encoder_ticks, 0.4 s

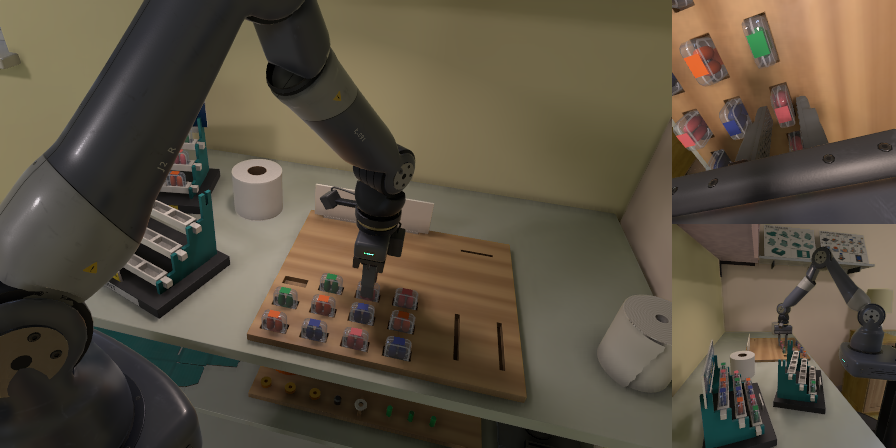R joints 18 49 87 0 43 -125, 504 -143 789, 0 0 -100, 96 29 0, 28. Torso joints 463. Base. Camera -40 -365 1320, 72 39 -58, 50 -86 5
2252,2610,3041,2051,2542,628,28,463,0,0,2048

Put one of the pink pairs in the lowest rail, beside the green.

2252,2624,3038,2051,2532,628,21,463,0,0,2048
